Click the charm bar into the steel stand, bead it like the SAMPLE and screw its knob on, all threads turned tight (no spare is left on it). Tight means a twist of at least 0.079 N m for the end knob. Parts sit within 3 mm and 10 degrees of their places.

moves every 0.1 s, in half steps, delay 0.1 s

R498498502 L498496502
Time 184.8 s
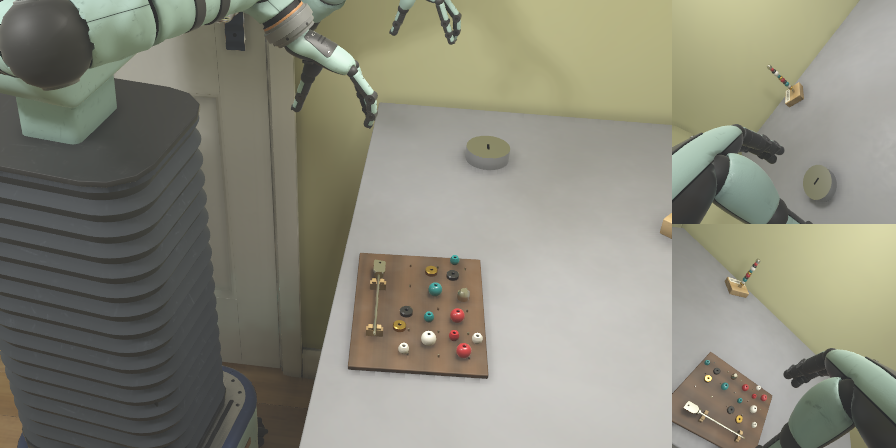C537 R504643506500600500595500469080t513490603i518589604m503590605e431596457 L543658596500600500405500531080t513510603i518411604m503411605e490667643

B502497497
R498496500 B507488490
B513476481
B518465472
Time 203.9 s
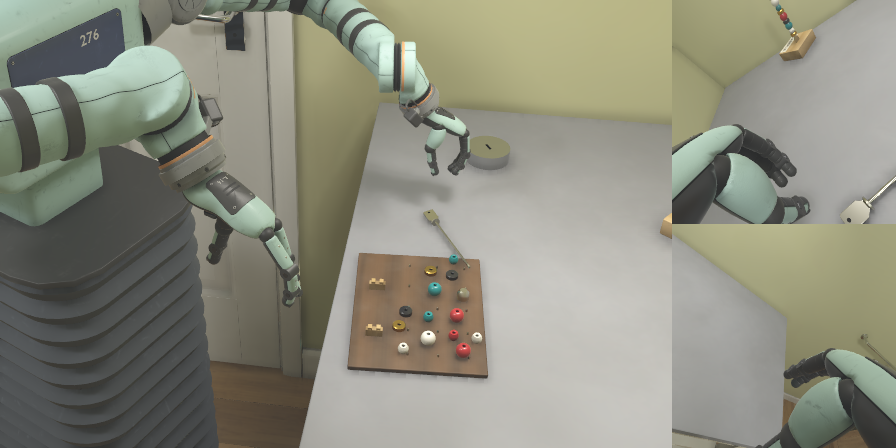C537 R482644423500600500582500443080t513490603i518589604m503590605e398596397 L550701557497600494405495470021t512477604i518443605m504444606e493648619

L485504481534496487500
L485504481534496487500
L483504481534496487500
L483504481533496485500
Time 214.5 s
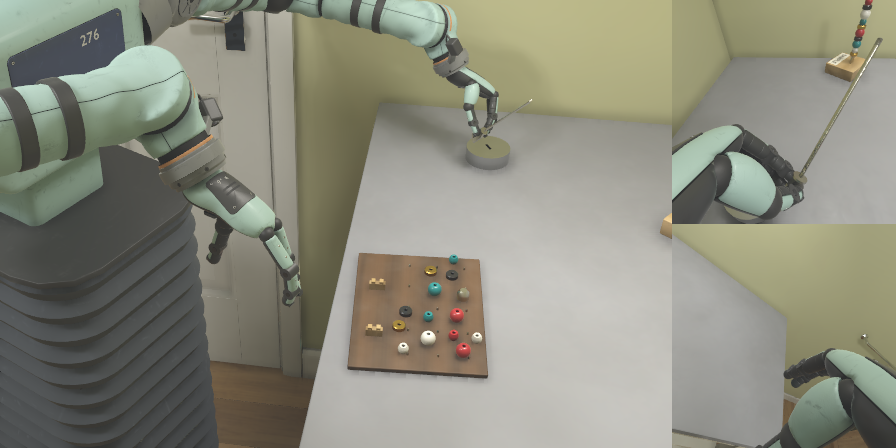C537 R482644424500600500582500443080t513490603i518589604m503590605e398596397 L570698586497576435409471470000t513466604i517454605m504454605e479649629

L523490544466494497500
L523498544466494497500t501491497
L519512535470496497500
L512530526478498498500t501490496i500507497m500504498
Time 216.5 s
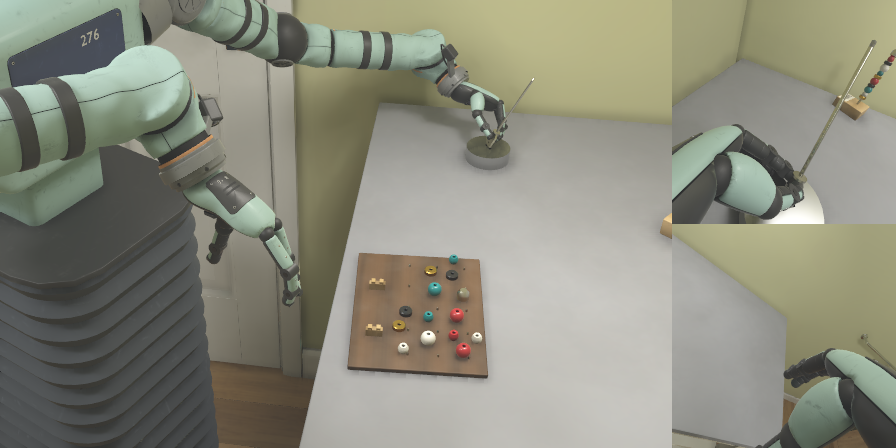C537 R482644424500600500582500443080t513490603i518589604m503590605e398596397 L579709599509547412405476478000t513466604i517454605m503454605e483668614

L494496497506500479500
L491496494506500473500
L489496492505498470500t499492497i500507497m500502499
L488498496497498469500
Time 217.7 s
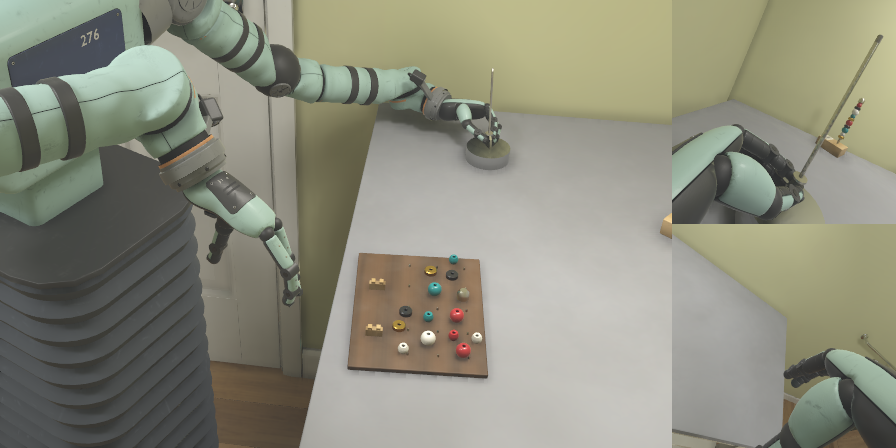C537 R482644424500600500582500443080t513490603i518589604m503590605e398596397 L576710599527527408404509475000t513467604i518454605m503454605e480679605

hold
Lt500494498i500504498m500502499
Lt500499500i500501500m500501500
Lt500501500i500499500m500499500
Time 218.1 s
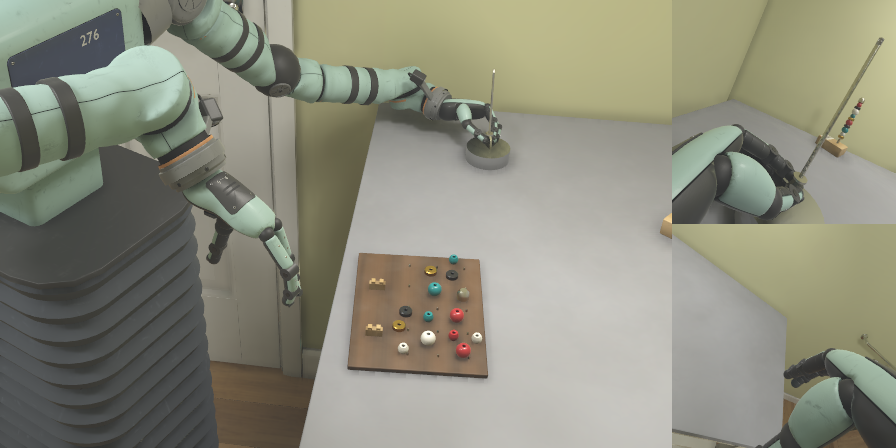C537 R482644424500600500582500443080t513490603i518589604m503590605e398596397 L576710599527527408404509475001t513467604i518454605m503454605e480679605

Lt500501500i500498500m500498500
Lt500502500i500498500m500497500
Lt500502500i500497500m500497500
Lt500507500i500492500m500493500
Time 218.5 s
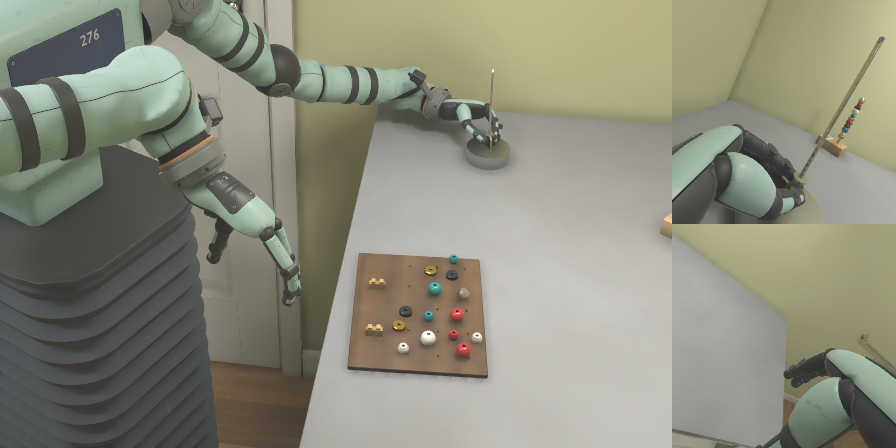C537 R482644424500600500582500443080t513490603i518589604m503590605e398596397 L576710599527527408404509475005t512470604i518451605m503451605e480679605

Lt500508500i500492500m500492500
hold
hold
hold
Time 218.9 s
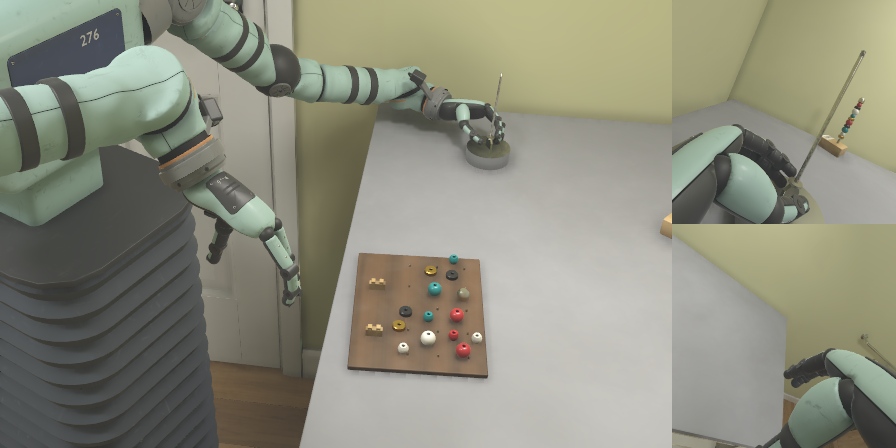C537 R482644424500600500582500443080t513490603i518589604m503590605e398596397 L576710599527527408404509475020t512477604i518444605m503444605e480679605

hold
L498494500500498502500
L496486497495492505500
L496476497491484507500
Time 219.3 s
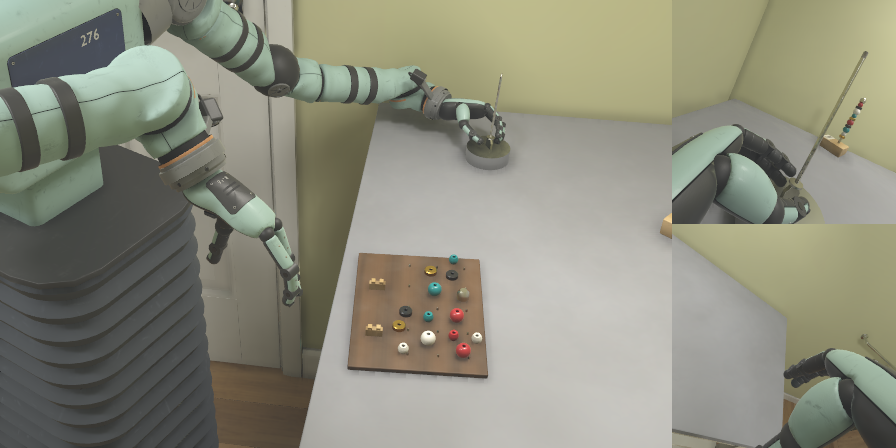C537 R482644424500600500582500443080t513490603i518589604m503590605e398596397 L577710599528527408404507473021t512477604i518444605m503443605e479679605

L494474497489482506500
L494476497491484507500
L496484497
L498492500498498500500
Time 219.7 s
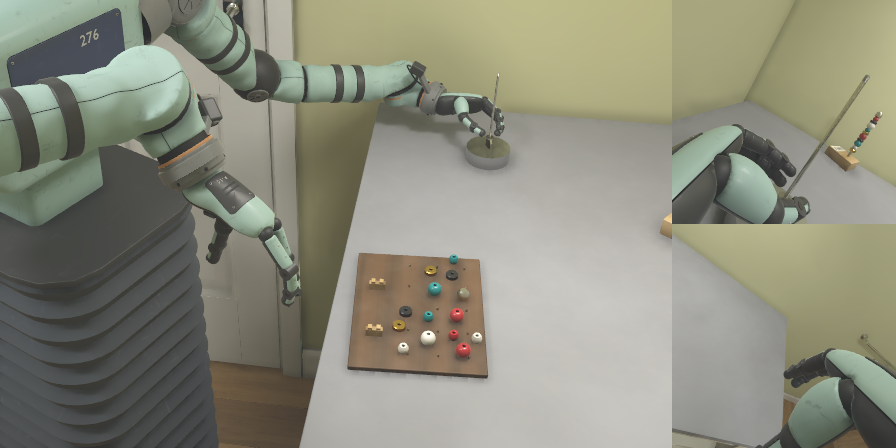C537 R482643424500600500582500443080t513490603i518589604m503590605e398596397 L576705598537523410408500462021t512477604i518444605m503443605e471682608

hold
hold
hold
Lt500496500i500504500m501505500
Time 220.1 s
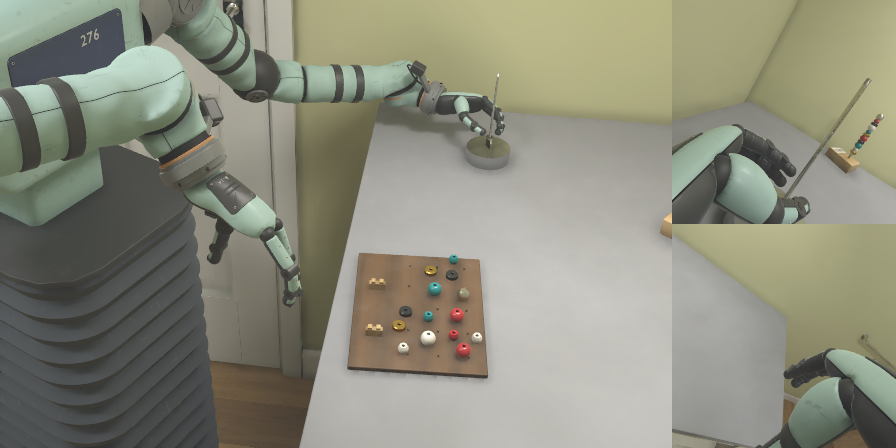C537 R482644424500600500582500443080t513490603i518589604m503590605e398596397 L577705598538523410408500461021t512477604i518444605m503443605e470682608

hold
Li500504500
Lt500497500i500505500m500505500
Lt500497500
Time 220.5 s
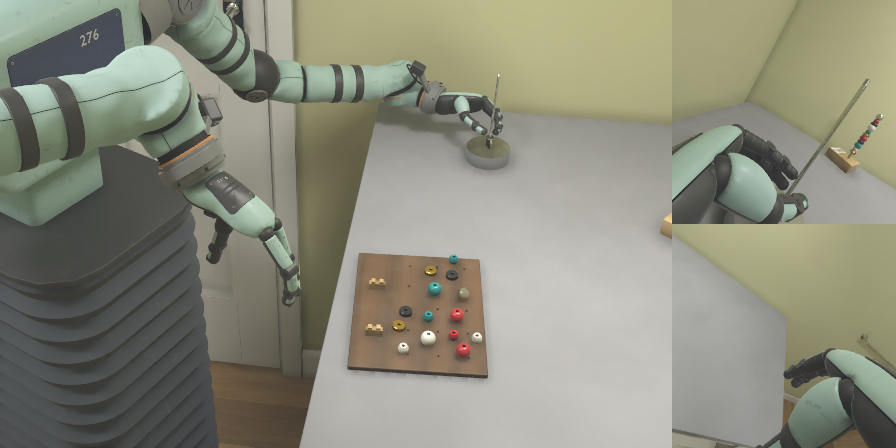C537 R482644424500600500582500443080t513490603i518589604m503590605e398596397 L576705598538523410408500461012t513473604i518448605m504449605e470682608

Lt500497500i500505500m500505500
Lt500497500i500505500m500505500
Lt500497500i500505500m500505500
Lt500497500i500505500m500505500
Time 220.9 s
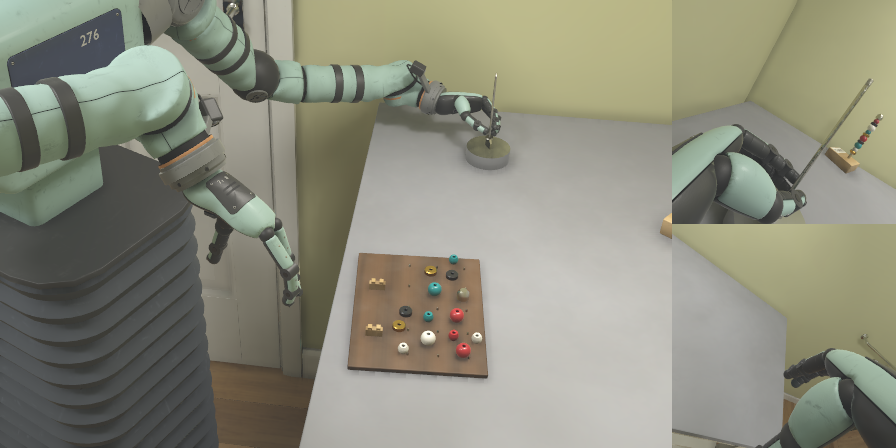C537 R482644424500600500582500443080t513490603i518589604m503590605e398596397 L576705598538523410408500461003t513470604i518454606m504454605e470682608

Lt500496501i500504500m500501500
Lt500497499i500502499m500501499
Lt501492497i499505497m500503498
Lt501488494i499508495m500505497
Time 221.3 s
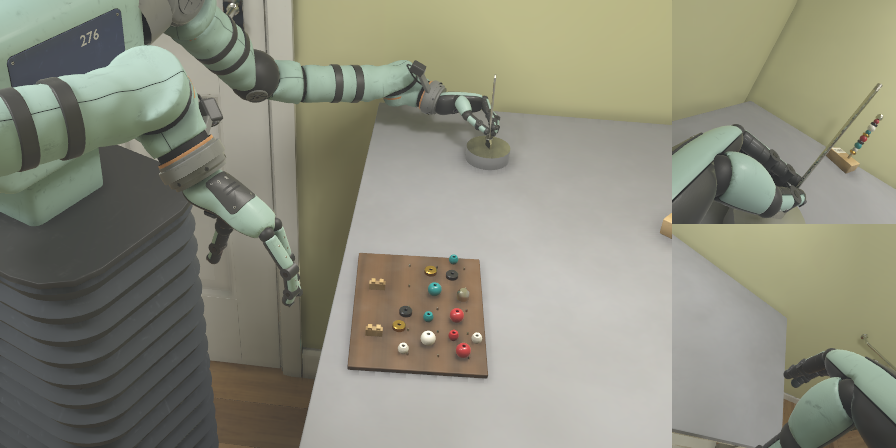C537 R482644424500600500582500443080t513490603i518589604m503590605e398596397 L576705598538523410408500461000t513469605i518458606m504455605e470682608

Lt501487495i499506497
L498500498t501485495i499508496m500506498
L498504498t501487496
L496508497
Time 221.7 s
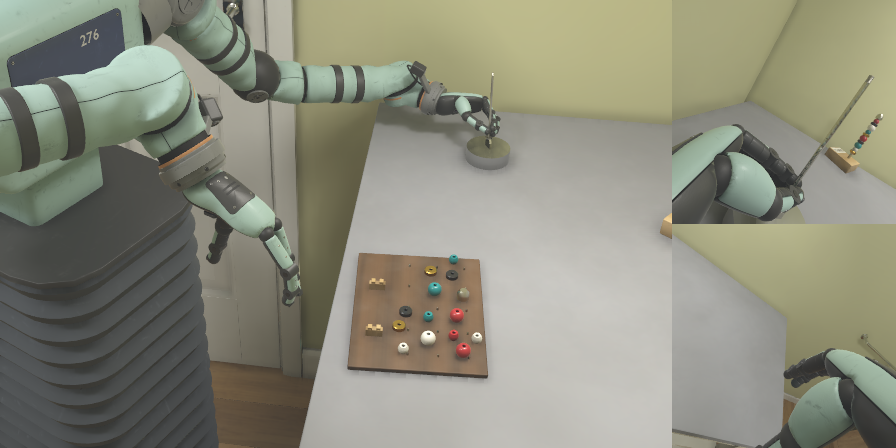C537 R482644424500600500582500443080t513490603i518589604m503590605e398596397 L577705598538522410408500461000t513467604i517458605m503456605e471682607

L496512499500502500500
L498516500
L498520500
L496520499
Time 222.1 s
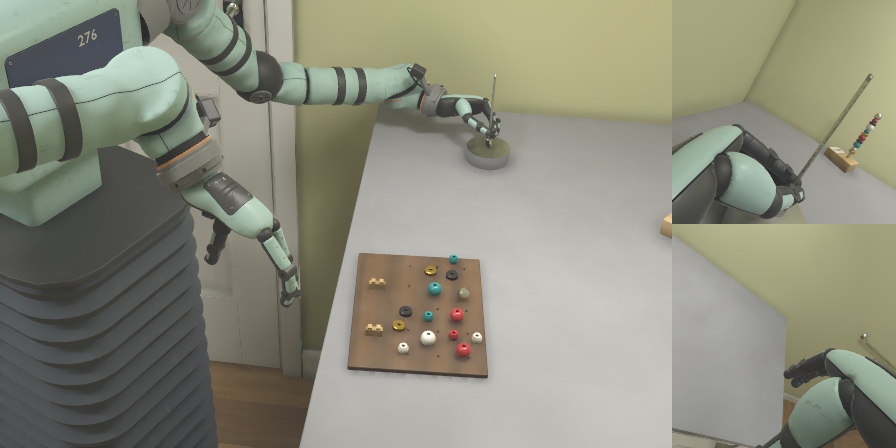C537 R481644423500600500582500443080t513490603i518589604m503590605e398596397 L577706598537522410407501462000t514467604i516458605m503456605e472682606

hold
hold
hold
L496514501
L496506499
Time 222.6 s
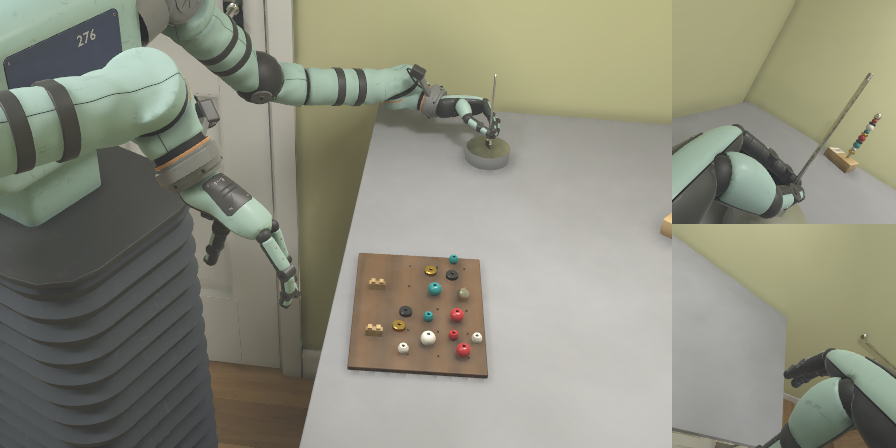C537 R481644423500600500582500443080t513490603i518589604m503590605e398596397 L577706598537522410408502462000t514466604i516458605m503456605e473682606

L496500499
L498496500
L498490500
L496486499
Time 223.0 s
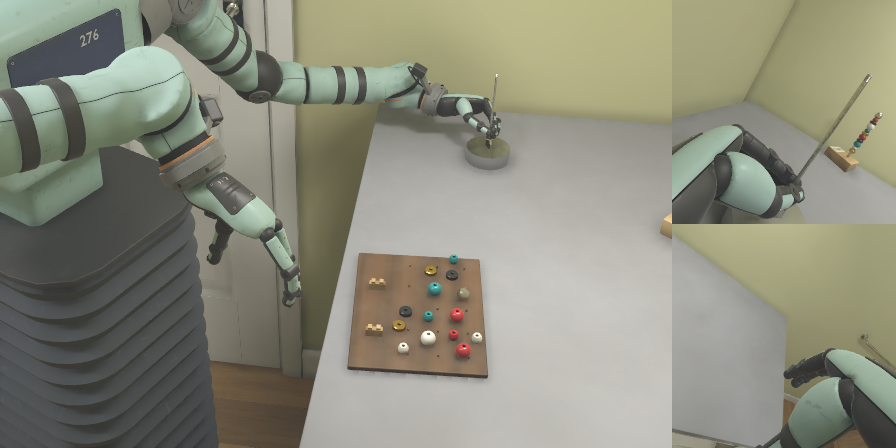C537 R482644424500600500582500443080t513490603i518589604m503590605e398596397 L577705598537523410407500462000t513466604i516458605m503456606e471682607

Lt502490496i501507497
Lt503489496i500508497
L496490501t503488496i500508497
Lt503488496
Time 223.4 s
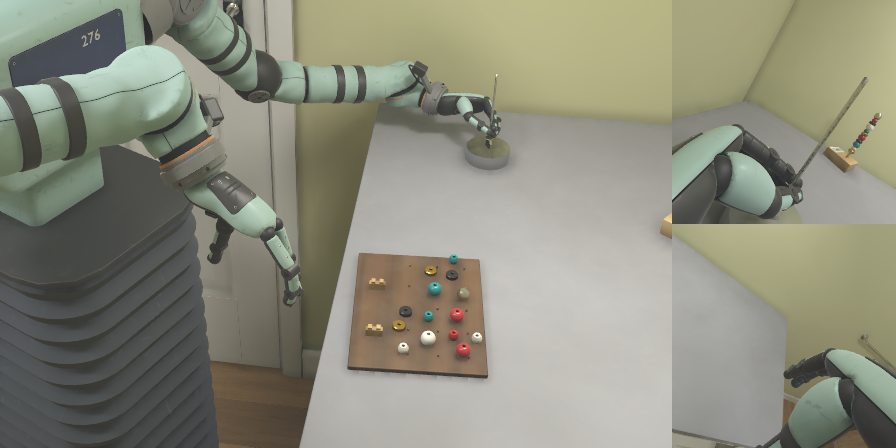C537 R482644424500600500582500443080t513490603i518589604m503590605e398596397 L577705597537522410407500462000t512466604i517458605m503457606e471682607

Lt503491497i500506498m501504498
L496494501t501497499i500502499m500501499
L496496501t500501500i500499500m500499500
Lt500502500i500499500m500499500
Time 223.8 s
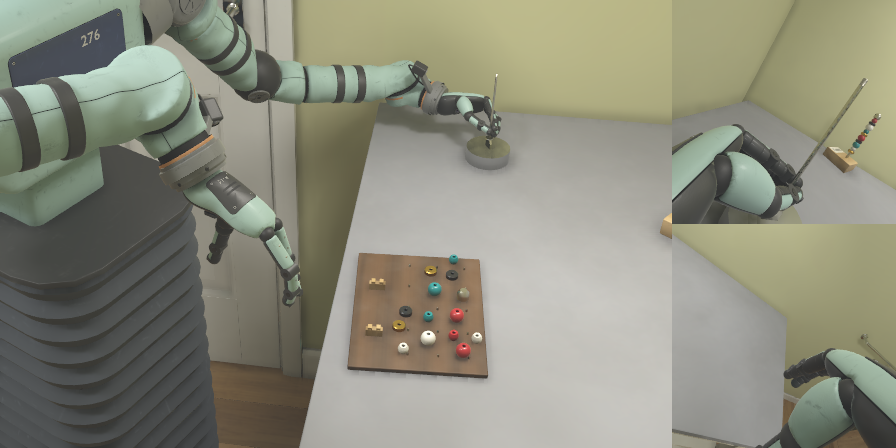C537 R482644424500600500582500443080t513490603i518589604m503590605e398596397 L577705597537522410407500462000t512467604i518457605m503456606e471682607

Lt500502500i500498500m500498500
Lt500502500i500498500m500498500
L495494503t500506500i500492500m500492500
L492486511502500500500t501511500i500485499m500488499
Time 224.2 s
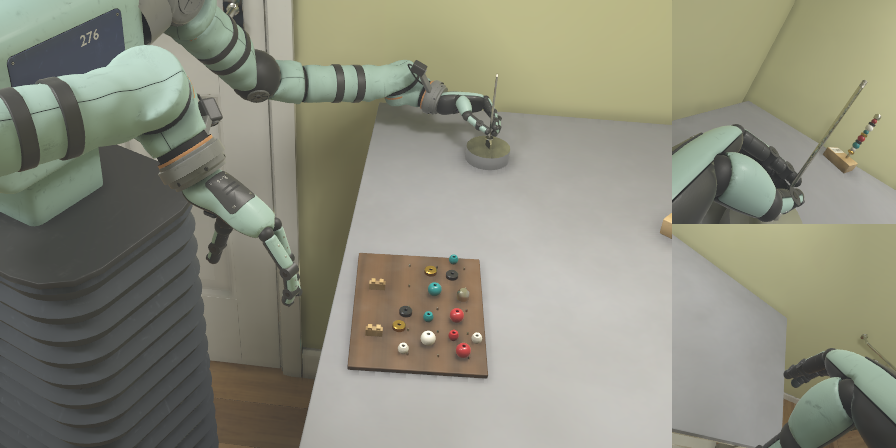C537 R482644424500600500582500443080t513490603i518589604m503590605e398596397 L577704598537522410407500462004t512470604i518454605m503452606e471682608

L489478520508500503500t501509500
L488470522517500507500i500493500
L489462518527500510500m500498500
L492460515530500513500
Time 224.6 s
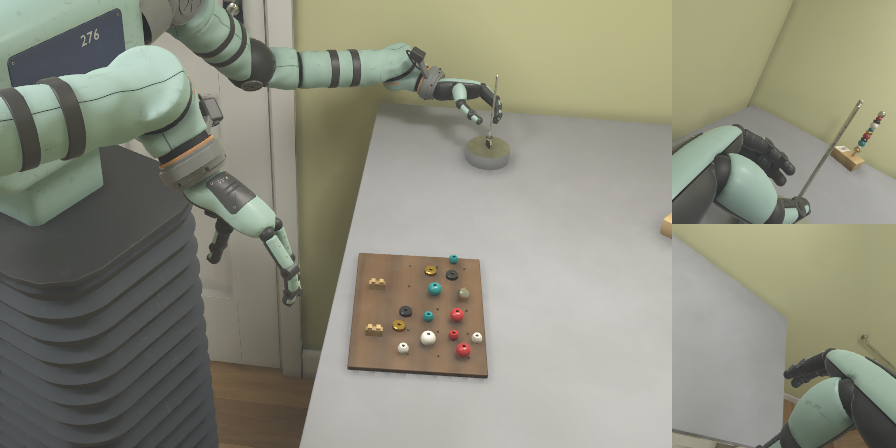C537 R482644424500600500582500443080t513490603i518589604m503590605e398596397 L575699603536536414407500462024t513478604i518442605m503442605e467677616

L492462513530500513500
L492462511531500511500
L492462511531500511500
L492468509527500510500
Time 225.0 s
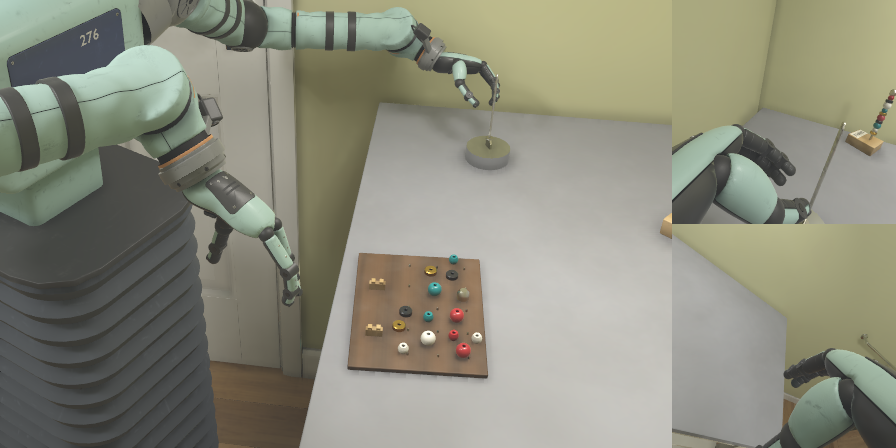C537 R482644424500600500582500443080t513490603i518589604m503590605e398596397 L574692606531558425408500462024t513479604i518442605m503442605e465663629

L493474505519500509500
L496484501509500506500
hold
hold
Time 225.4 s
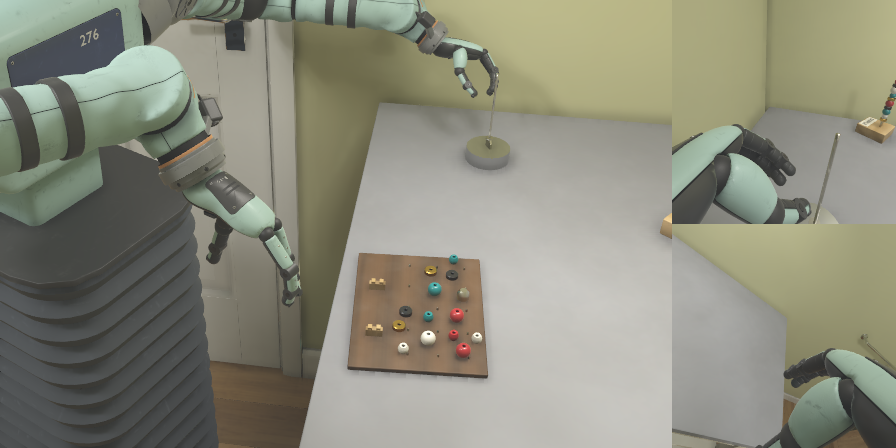C537 R482644424500600500582500443080t513490603i518589604m503590605e398596397 L573690607529566431408500462024t513479604i518442605m503442605e466655633

hold
Lt500504501i500495501m500504498
Lt500513502i499485502m501514489
Lt500524501i497475500m501519475
Lt501524499i496476498m502516466
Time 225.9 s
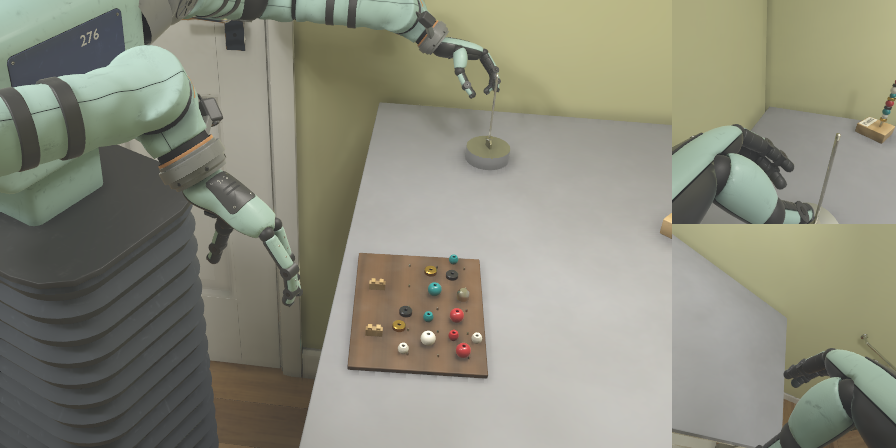C537 R482644424500600500582500443080t513490603i518589604m503590605e398596397 L573690607529566430408500462036t512491606i517428607m504456593e466655633

Lt500520497i496483497m501508470
Lm501502482
hold
hold
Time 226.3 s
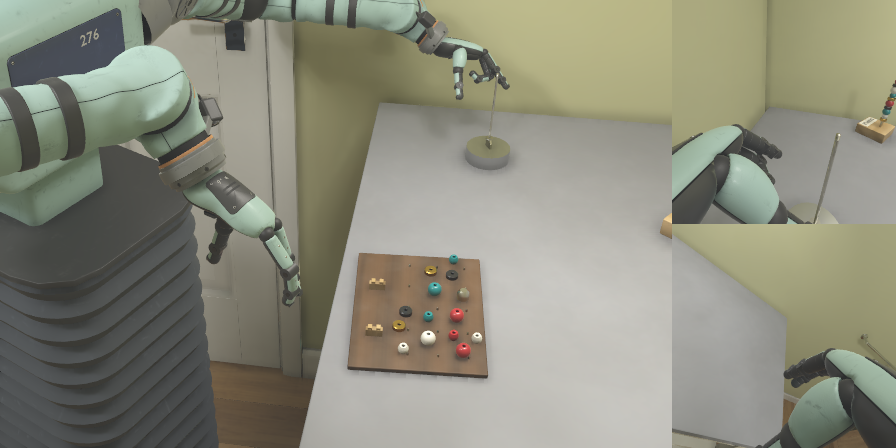C537 R482644424500600500582500443080t513490603i518589604m503590605e398596397 L573690607529566430408500462059t512510603i513412604m505463563e466655633

hold
L482494497512504502500t500493501i500504501
L467492493521506506500t501489498i500509498
L456492487525506508500t500486492i500512492
L451496480529508509500t500487487i500510489
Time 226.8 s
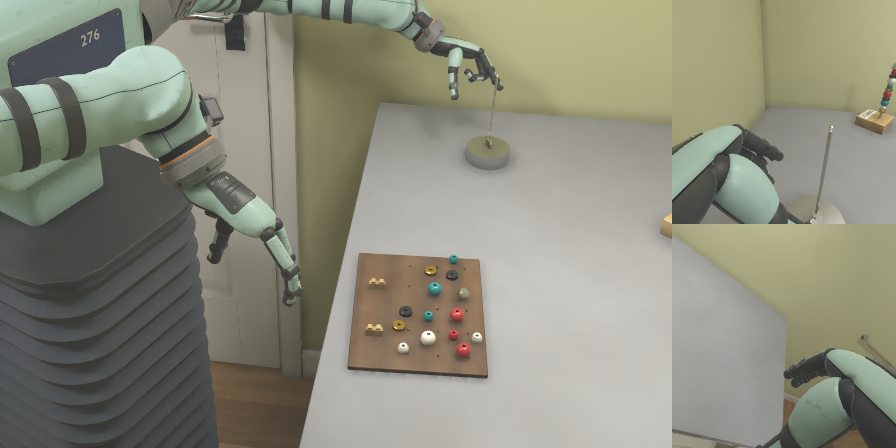C537 R482644424500600500582500443080t513490603i518589604m503590605e398596397 L570689606526572436407501464051t513504604i513417606m505463563e464651635

L450502459531508511500t500490489i500509488
L451508437529508511500t500489493i500510493
L460514421521506507500t501490497i501510496
L470516408515504505500t500497500i500500499
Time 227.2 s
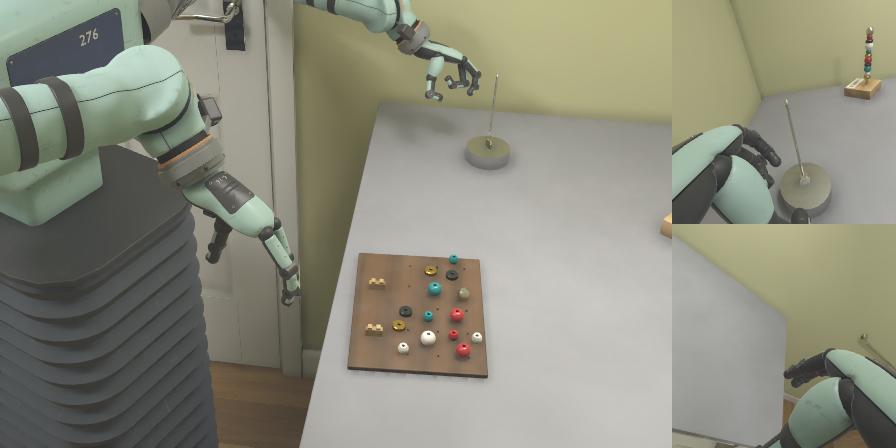C537 R482643424500600500582500443080t513490603i518589604m503590605e398596397 L559691598517586452405502469028t513489592i513432593m505463563e461643639

L475516403512504504500t500497499i500503499m500500498
L475518403510504504500t500499500i500504500m500500499
L475520403510502504500
L477520403510502504500t500498500m500500501
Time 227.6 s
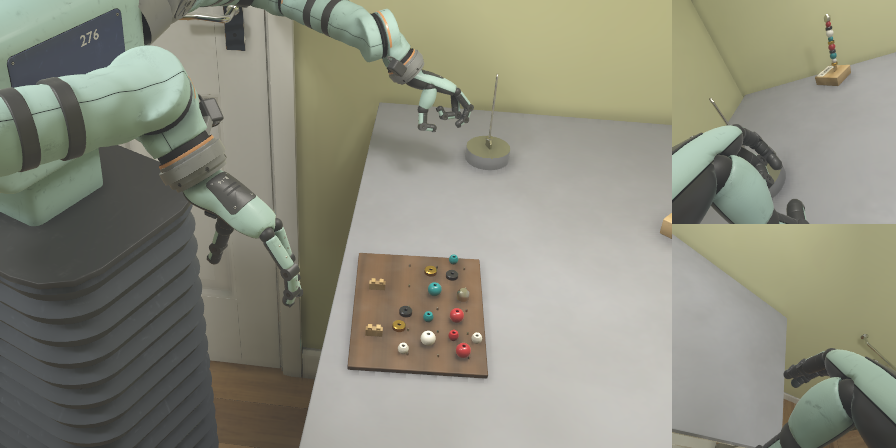C537 R482644424500600500582500443080t513490603i518589604m503590605e398596397 L553697575513592462404502472019t513483591i514439591m505463562e469653632

L477518403508504503500i500502499
L477518403508504503500t500499500i500501500
L477520403510502504500i500502500
L477520403510502504500i500499501
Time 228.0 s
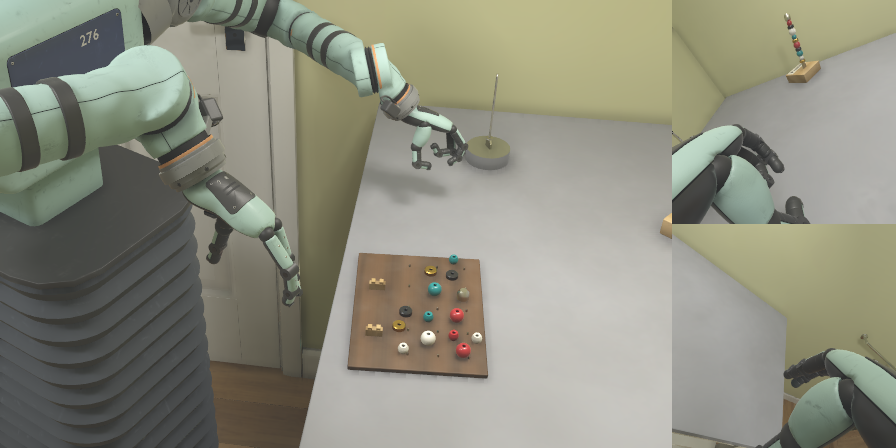C537 R482644424500600500582500443080t513490603i518589604m503590605e398596397 L548702553510594469404502473016t513481591i514441591m505463562e479664620

L475520403510504504500i500499500
L477518403510504504500
L477518405510502504500
L478518411508502503500e524536415
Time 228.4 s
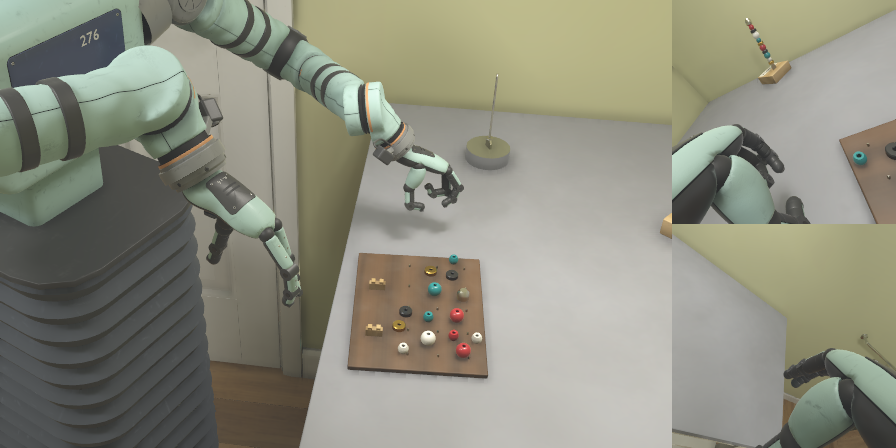C537 R482644423500600500582500443080t513490603i518589604m503590605e398596397 L543708532507597476403501475017t514481591i514440591m505463562e486676601

L483514432506502503500
L489508458504502503500
L493502481502502500500
hold
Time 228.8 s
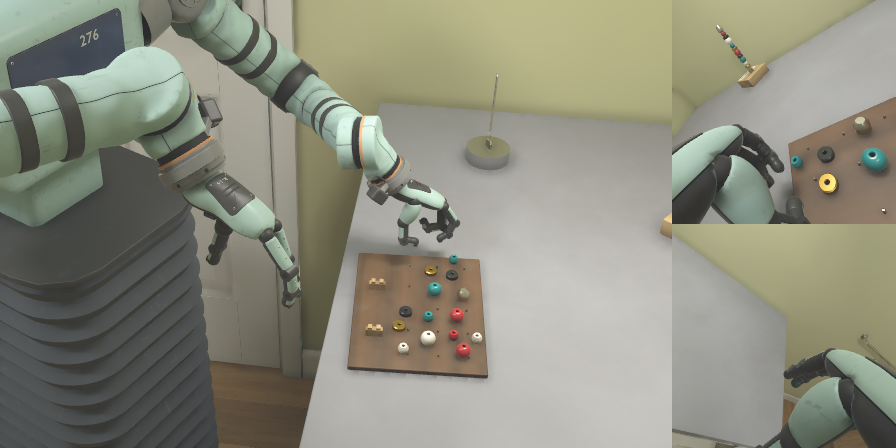C537 R482644423500600500582500443080t513490603i518589604m503590605e398596397 L540711518505598480403500477017t514481591i514440591m505463562e488680591

L498496502
hold
L500498498
L502508490
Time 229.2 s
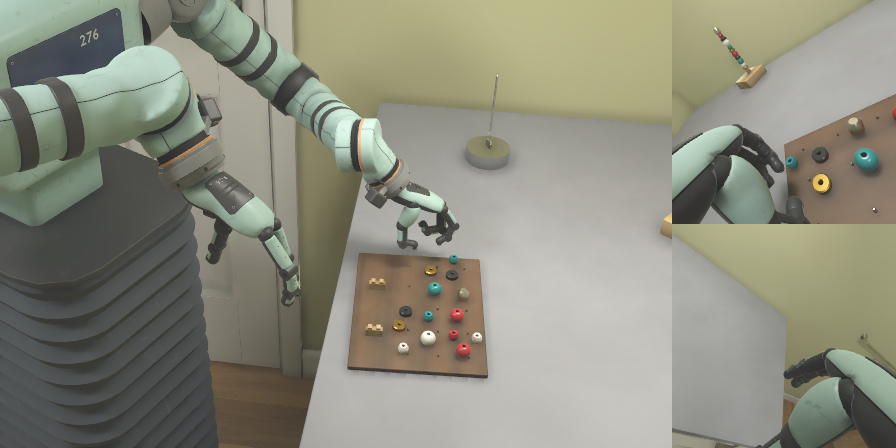C537 R482644423500600500582500443080t513490603i518589604m503590605e398596397 L540711518505598481403500477017t514481591i514440591m505463562e489680591

L503518482498498500500
L506524479
L503526480
L502524490
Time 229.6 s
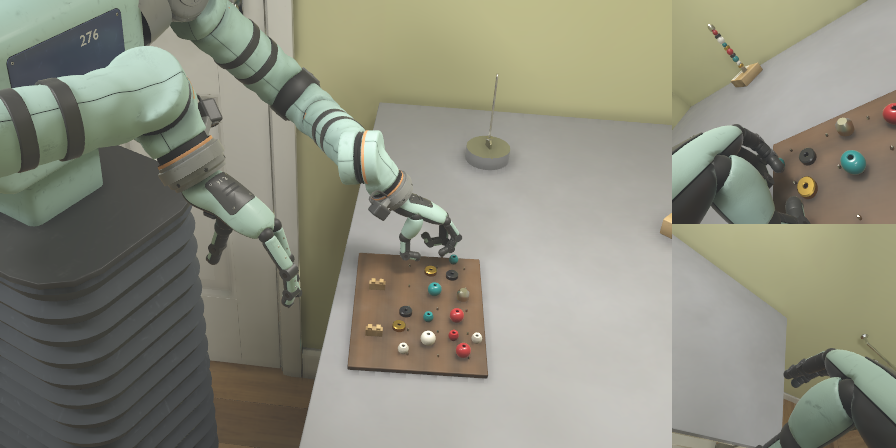C537 R482644423500600500582500443080t513490603i518589604m503590605e398596397 L541716514505598480403500476017t514481591i514440591m505463562e489682586

L499520496
L498510500
L498502502
hold
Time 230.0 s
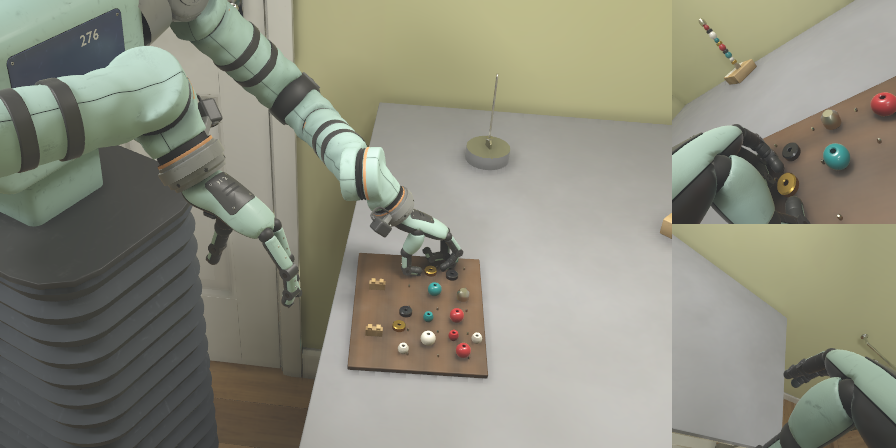C537 R482644423500600500582500443080t513490603i518589604m503590605e398596397 L542720513505598480403500476017t514481590i514440591m505463562e488682586

hold
Lt500497500i500503500
Lt501495500i501505500
L500502502
L500500502i500505500
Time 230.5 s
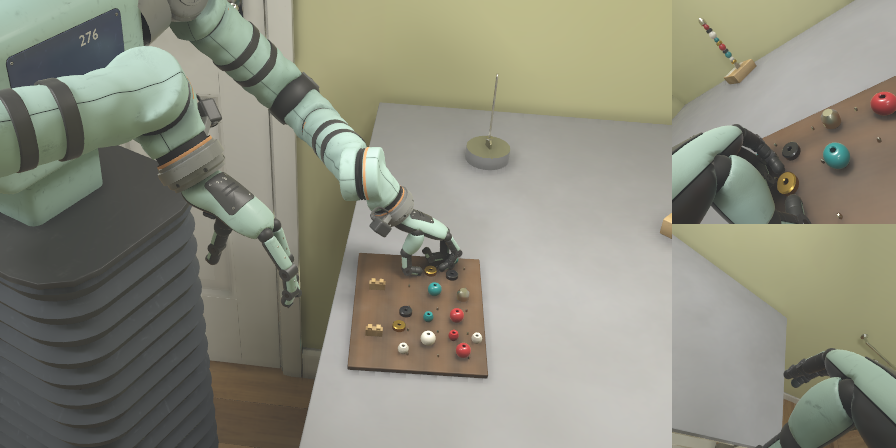C537 R481644423500600500582500443080t513490603i518589604m503590605e398596397 L541720513505598480403500476012t514479590i515444591m505463562e488682586

Li500504501
Lt500498500i500504500
hold
Lt499500500m500500499
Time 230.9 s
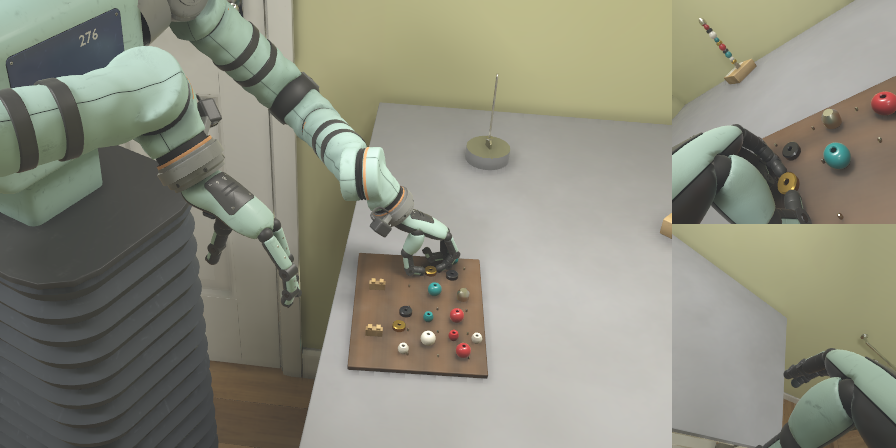C537 R481644423500600500582500443080t513490603i518589604m503590605e398596397 L542720513505598480403500476008t515477590i515447592m505463562e488682586

Lt500497499i501503498m500500497
hold
L498498502t500496499i501505498m500500497
Lm500500497
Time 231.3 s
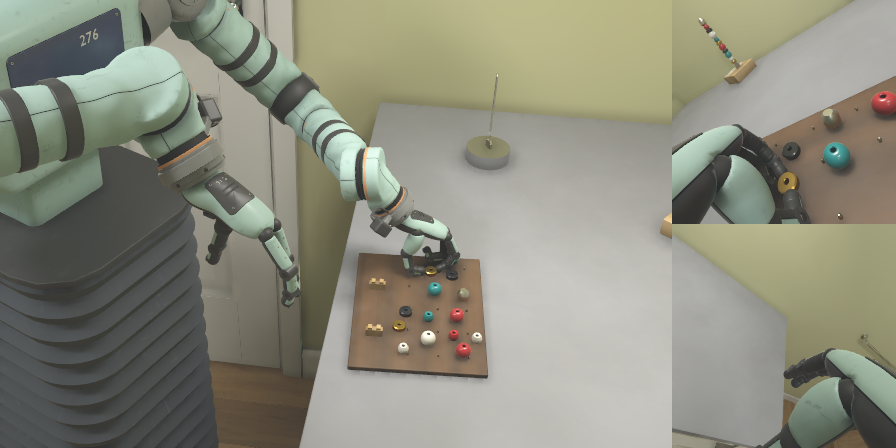C537 R481644423500600500582500443080t513490603i518589604m503590605e398596397 L542720513505598480403500476007t515476590i515448591m505463560e488682586

Li500504499
Lt500498499i500503499m500500497
Lt500499500i500502500
hold
